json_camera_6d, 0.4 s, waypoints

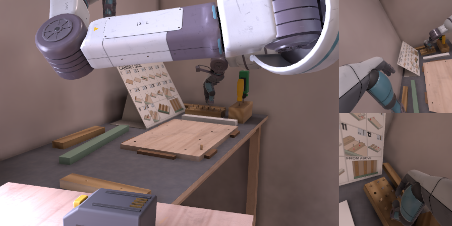R 194 -45 1841, 0 98 21, -7 -21 97, 5, tips 24 40 133, 27 77 135, 9 54 92. L -202 -331 1259, 0 98 21, 10 21 -97, 119, tips 21 14 152, 30 -130 154, 6 -130 154. Base. Camera 1259, 0 -98 -21
{"right": {"position": [0.194, -0.045, 1.841], "rotation": [-0.998, 0.011, -0.067, -0.068, -0.214, 0.974], "gripper": 0.005, "thumb": [0.024, 0.040, 0.133], "index": [0.027, 0.077, 0.135], "middle": [0.009, 0.054, 0.092]}, "left": {"position": [-0.202, -0.331, 1.259], "rotation": [0.995, -0.019, 0.096, 0.098, 0.212, -0.972], "gripper": 0.119, "thumb": [0.021, 0.014, 0.152], "index": [0.030, -0.130, 0.154], "middle": [0.006, -0.130, 0.154]}, "base": [0.000, 0.000, 0.000]}

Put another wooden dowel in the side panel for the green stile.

{"right": {"position": [0.194, -0.023, 1.846], "rotation": [-0.998, 0.012, -0.068, -0.069, -0.214, 0.974], "gripper": 0.005, "thumb": [0.024, 0.040, 0.133], "index": [0.027, 0.077, 0.135], "middle": [0.009, 0.054, 0.092]}, "left": {"position": [-0.202, -0.331, 1.258], "rotation": [0.995, -0.019, 0.096, 0.097, 0.212, -0.972], "gripper": 0.119, "thumb": [0.021, 0.013, 0.152], "index": [0.030, -0.130, 0.154], "middle": [0.006, -0.130, 0.154]}, "base": [0.000, 0.000, 0.000]}
